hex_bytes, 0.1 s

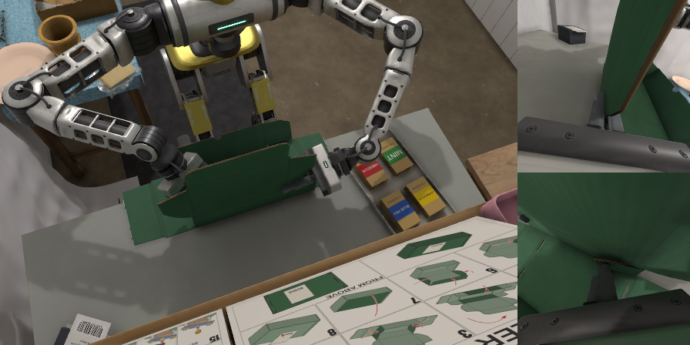R -112 961 374, 54 77 -35, -54 0 -84, 0. L 72 941 409, -91 26 -33, -33 2 94, 3. Base. Camera 1821, 1 90 43, 100 -1 0

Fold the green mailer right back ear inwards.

800800800800800800FFF800800800800800800FF8800800800
